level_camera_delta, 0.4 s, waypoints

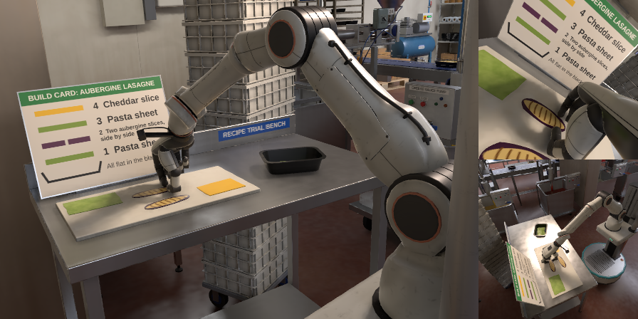R -222 477 1234, 0 100 1, -46 -1 89, 13, tips 24 41 154, 25 89 156, 9 61 106, -14 57 94, -30 56 85. Camera 1387, -1 31 95, 100 5 0

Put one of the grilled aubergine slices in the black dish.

R500504499500500500487t503522492i503483492m500500493r500500495l501501495
